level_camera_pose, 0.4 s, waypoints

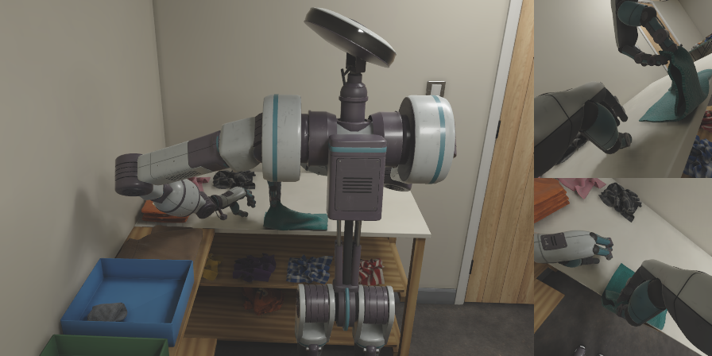R 25 887 1763, -3 91 -41, 4 41 91, 0, tips 22 47 152, 29 68 154, 6 66 153. L -84 973 1873, 44 77 46, -52 64 -57, 26, tips 21 -35 153, 30 -81 154, 6 -81 155. Base. Camera 1815, 0 41 91, 100 0 0
R506722691497591459504541591000t500500500i500500500m500500500 L479743718544577546448564443026t500500500i500500500m500500500 B500500500

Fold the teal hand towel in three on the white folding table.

R506723689497589454504546589000t503529488i500480491m500492496 Lm500501499
